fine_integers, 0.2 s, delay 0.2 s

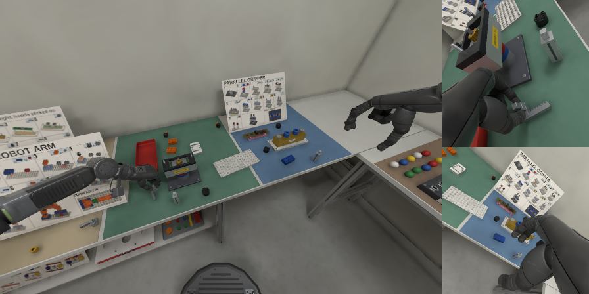R 371 -362 1214, 0 1 -100, 94 35 0, 66, tips 15 6 125, 24 88 125, 6 87 125, -10 40 66, -21 39 60. L 428 289 868, 0 0 -100, -57 82 1, 2, tips 15 -34 124, 16 -59 125, 7 -44 71, -10 -40 63, -21 -39 57. Base. Head 0 45. Camera 72 0 1469, 71 0 -71, 0 -100 0
37106,-36244,121366,-17954,-25748,-68,6629,1501,605,12457,2405,8754,12538,626,8715,12547,-1005,4019,6605,-2125,3887,5955,42801,28923,86830,9339,-29970,-71,209,1519,-3423,12394,1574,-5896,12490,655,-4369,7111,-969,-4044,6292,-2096,-3942,5689,0,0,0,9,7844

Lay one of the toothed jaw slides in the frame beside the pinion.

37151,-36245,121354,-17951,-25745,-58,6658,1471,580,12459,2402,8746,12537,623,8729,12548,-1012,4020,6607,-2096,3884,5958,42817,28888,87674,9335,-29969,-55,0,1628,-4866,11904,1785,-4507,12009,658,-4377,6708,-967,-4046,5892,-1996,-3942,5490,-2,-1,0,-4,7844
